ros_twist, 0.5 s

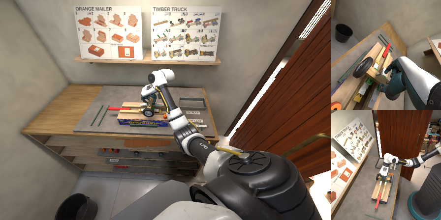R 593 -266 178, 17 -12 -98, 58 82 0, 21, tips 15 22 124, 15 71 125, 6 44 74, -10 40 66, -22 39 59. Base. Head -33 46. Camera 61 -47 689, 59 -37 -72, -54 -84 0

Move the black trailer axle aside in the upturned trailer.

twist: {linear: {x: -0.001, y: 0.000, z: -0.027}, angular: {x: 0.00, y: 0.00, z: 0.00}}
gripper: {position: 0.012}
thumb: {thumb_x: 0.000, thumb_y: 0.009, thumb_z: 0.000}
index: {index_x: 0.000, index_y: -0.015, index_z: 0.000}
middle: {middle_x: 0.000, middle_y: 0.000, middle_z: 0.000}
ring: {ring_x: 0.000, ring_y: 0.000, ring_z: 0.000}
little: {little_x: 0.000, little_y: 0.000, little_z: 0.000}
cmd_vel: {linear: {x: 0.000, y: 0.000}, angular: {z: 0.000}}
head: {pan: 0.00, tilt: 0.00}
